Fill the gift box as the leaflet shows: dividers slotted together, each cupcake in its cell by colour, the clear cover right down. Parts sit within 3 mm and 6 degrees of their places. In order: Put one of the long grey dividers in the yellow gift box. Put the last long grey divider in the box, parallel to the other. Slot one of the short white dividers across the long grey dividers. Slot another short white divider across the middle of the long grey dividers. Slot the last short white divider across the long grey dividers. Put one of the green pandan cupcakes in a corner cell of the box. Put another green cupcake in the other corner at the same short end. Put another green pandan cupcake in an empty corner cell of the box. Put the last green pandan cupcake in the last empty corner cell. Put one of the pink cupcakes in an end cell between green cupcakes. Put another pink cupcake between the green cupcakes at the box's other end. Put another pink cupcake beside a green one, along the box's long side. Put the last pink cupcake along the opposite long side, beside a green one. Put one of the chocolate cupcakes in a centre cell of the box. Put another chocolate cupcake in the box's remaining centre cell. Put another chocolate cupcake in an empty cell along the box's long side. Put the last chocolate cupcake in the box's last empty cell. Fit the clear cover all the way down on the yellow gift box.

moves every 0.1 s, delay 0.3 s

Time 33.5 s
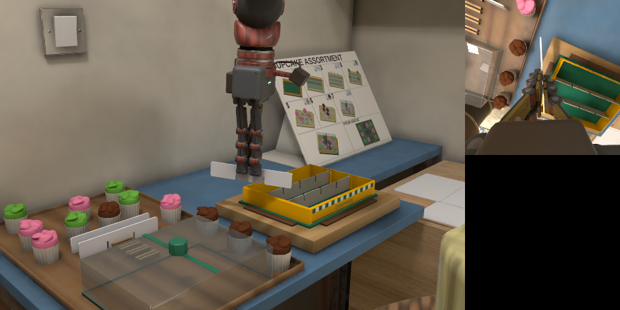C516 R510568468496600502539500592002e529441381

R524500509501515500500
R519500508501512500500
R515502505501507500500
R512503503500503500500
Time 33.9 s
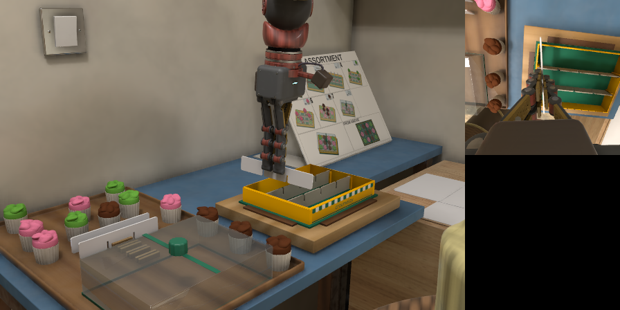C516 R521569474495600504563500578002e534443383

R507502501
hold
hold
R500498498
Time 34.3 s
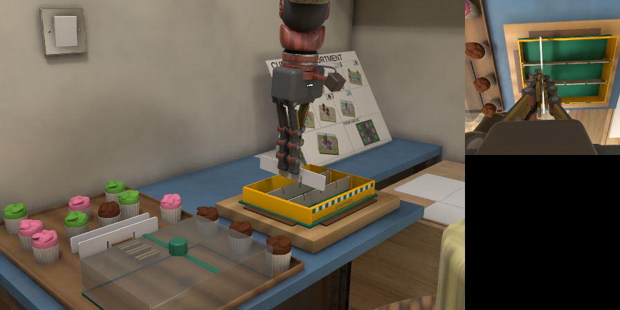C516 R528570477495600505571500570002e538444385

hold
hold
hold
R501499499
